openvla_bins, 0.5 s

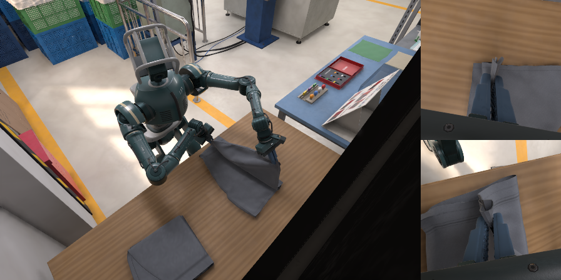R 0 -1 1374, 35 32 88, 60 -80 5, 9. L 299 98 1126, 41 80 44, -78 56 -30, 4. Base. Camera 1945, -5 -65 -76

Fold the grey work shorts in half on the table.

124 137 132 130 130 127 19 106 168 137 121 142 131 4 128 128 128
